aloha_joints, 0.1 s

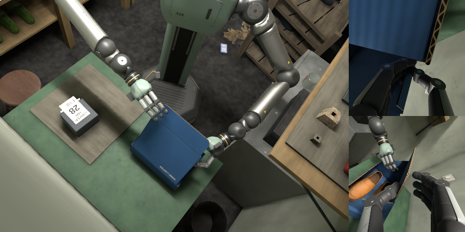R joints 100 57 -113 121 0 -7 117, 589 -26 278, 53 81 -27, 52 -6 85, 27, tips 0 -23 145, 23 21 147, 0 21 147, -23 21 147. L joints 38 54 -56 96 -8 5 -23, 694 159 128, 71 -67 -20, 66 74 -13, 0, tips 0 12 143, 23 11 141, 0 -2 147, -23 -2 146. Torso joints 698. Base. Camera 1019 -38 1197, -43 7 -90, -21 96 17
[0.669, 0.936, -0.973, 1.670, -0.140, 0.090, -0.408, 0.00, 0.000, 0.012, 0.143, 0.023, 0.011, 0.141, 0.000, -0.002, 0.147, -0.023, -0.002, 0.146, 1.745, 0.992, -1.976, 2.117, 0.007, -0.115, 2.037, 0.21, 0.000, -0.023, 0.145, 0.023, 0.021, 0.147, 0.000, 0.021, 0.147, -0.023, 0.021, 0.147, 0.698, 0.000, 0.000, 0.000]

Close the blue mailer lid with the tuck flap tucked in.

[0.668, 0.933, -0.974, 1.664, -0.141, 0.093, -0.404, 0.00, 0.000, -0.006, 0.135, 0.023, 0.010, 0.140, 0.000, 0.015, 0.137, -0.023, 0.013, 0.138, 1.761, 0.987, -1.999, 2.124, 0.023, -0.132, 1.876, 0.21, 0.000, -0.022, 0.145, 0.023, 0.021, 0.147, 0.000, 0.020, 0.147, -0.023, 0.021, 0.147, 0.698, 0.000, 0.000, 0.000]
